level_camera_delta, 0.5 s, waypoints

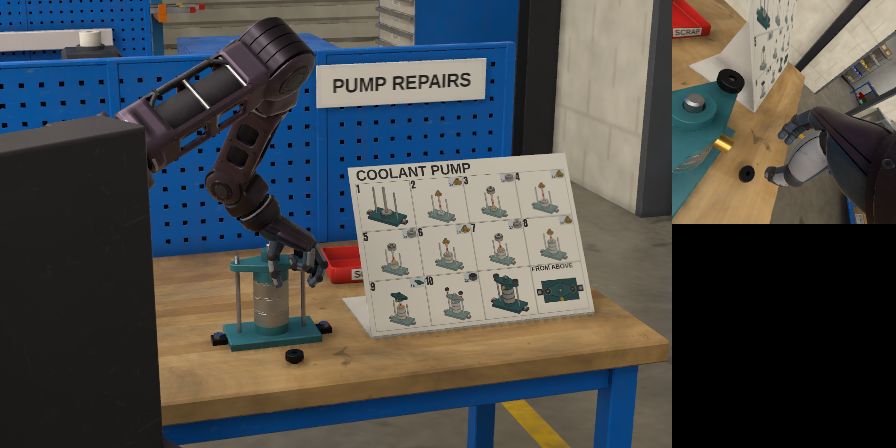R -67 574 1552, 0 100 1, 99 0 15, 40, tips 12 13 104, 19 65 105, 5 66 105, -8 34 55, -18 33 50. Base. Camera 712, 0 30 96, 100 0 0

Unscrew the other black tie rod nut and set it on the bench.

R504450549500542500500t500500500i500500500m500500500r500500500l500500500 B500500500
